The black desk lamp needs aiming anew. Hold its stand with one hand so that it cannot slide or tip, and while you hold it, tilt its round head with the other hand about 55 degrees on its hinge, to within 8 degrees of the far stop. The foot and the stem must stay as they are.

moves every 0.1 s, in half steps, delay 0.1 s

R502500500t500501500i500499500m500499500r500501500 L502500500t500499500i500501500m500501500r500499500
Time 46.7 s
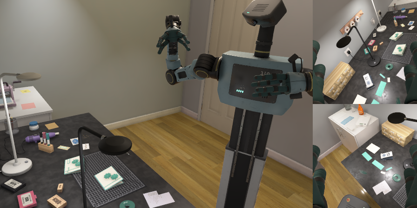C523 R518543528500544410402517508112t519434631i519566631m481566631r481434631e529593593 L581559437406523524532540586112t519566631i519434631m481434631r481566631e689598425

R490502489500500498500t500512500i500488500m500488500r500512500 L494504499496500501500t500488500i500512500m500512500r500488500
R474508469503498495500 L480512497491498502500
R451522447509496490500t500511500i500489500m500489500r500511500 L461524493485498505500t500489500i500511500m500511500r500489500
R431538428511496486500t500511499i500490499m500490499r500510499 L443534489478496505500t500489500i500511500m500511500r500489500
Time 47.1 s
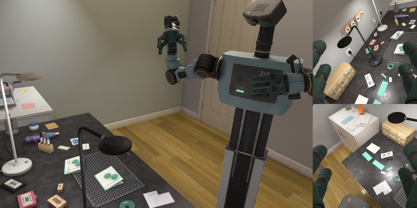C523 R514544524502545411402520508093t519446631i519555632m481555632r481445632e528591593 L578561437405523523531544584093t519554631i519445631m481445631r481555631e687599424

R419554419512498484500t500511500i500490500m500490500r500510500 L433540486474496506500t500489500i500511500m500511500r500489500
R415568418511500486500t500511500i500489500m500489500r500511500 L429544487472494506500t500489500i500511500m500511500r500489500
R419580425511502488500t500512500i500489500m500489500r500511500 L431546488471494508500t500491500i500511500m500511500r500489500
R423590434511506490500t500511500i500489500m500489500r500511500e492490498 L433546488471494508500t500496500i500504500m500504500r500496500
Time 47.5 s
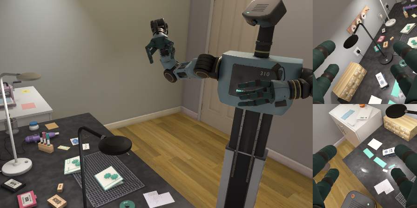C523 R498556510508551415405529508064t519462631i519541631m481541631r481459631e525587593 L565569434404522516527559576066t519540631i519458631m481458631r481542631e680602423

R428596442512508493500t500505500i500490500m500490500r500510500e492494498 L433546486470494507500t500497500i500504500m500504500r500496500
R430602446512508495500t500503500i500496500m500496500r500504500 L433546486470494507500t500498500i500503500m500503500r500497500
R432608451511508496500 L433548486470494507500t500492499i500512499m500512499r500488499
R434612456509510498500t500506499i500494499m500494499r500506499 L433548486471494508500t500497499i500505499m500505499r500495499
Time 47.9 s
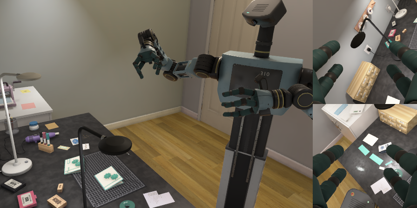C523 R488571501508556417406532513054t519466631i519535631m481535631r481465631e524586593 L555575432403521510522570567058t519537631i519462631m481462631r481538631e672606424

R437614462508510502500t500501500i500499500m500499500r500501500e498496500 L433548488471496508500t500501500i500499500m500499500r500501500
R440616465507512504500t500504499i500492499m500492499r500508499e495498497 L433546488471496508500i500496500m500496500r500504500
R442618468509512506500t500498500i500501500m500501500r500499500e489498493 L433546488470494507500
R444620466506512508500i500501500m500501500r500499500e487496493 L433546486471494508500
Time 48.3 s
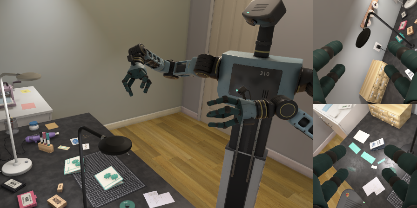C523 R477590495503559420407531519045t519469631i519531631m481531631r481469631e523585593 L543583429402518505518581556059t519538631i519463631m481463631r481537631e665609425

R442618466505512512500e482494490 L431546486471494508500
R443618464505512514500e477492486 L431544486471494508500
R444616460505514515500e470492480 L431544486470494505500
R444616458503514515500e463490475 L429542485470494505500
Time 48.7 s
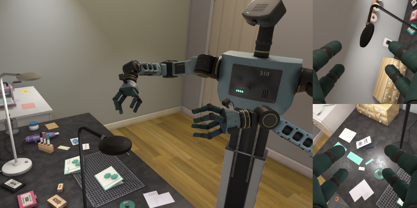C523 R466610489495562422406525525050t519467631i519533631m481533631r481467631e519584590 L531591427401514499512590542059t519538631i519462631m481462631r481538631e657612428

R443614454502516517500e454480469 L429540485471494508500
R442612451502516517500e440462457 L427538487471494508500
R440610449502516517500e426438441 L427538487471494508500
R441608445502516517500e415428418 L427536487471494508500
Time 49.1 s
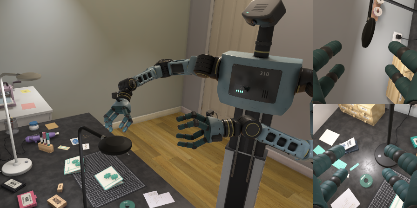C523 R456629481484562423407517533050t519467631i519533631m481533631r481467631e510579584 L518597425401509494508596527059t519538631i519462631m481462631r481538631e647613431

R448596449502516517500e419434407 L435530489474496506500
R459578457501514515500 L447524489478496505500
R467560465501512513500 L459516492483496504500
R470548472502512511500e463480423 L466512494485496503500
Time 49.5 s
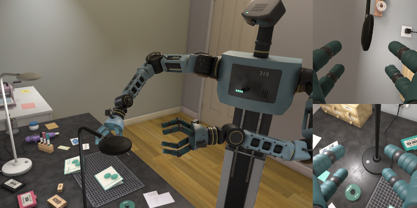C523 R448643473473560425409509540050t519467631i519533631m481533631r481467631e498570570 L508602422401505491504599514059t519538631i519462631m481462631r481538631e638612433

R470548470502512511500e470504429 L466512496487498503500e473498508
R468558464504514511500e476530428 L458514494485498505500e453490516
R469566458502514511500e480546429 L455516491485496505500e450484519
R475564459502514509500e487548433 L459512492485496505500e454482520
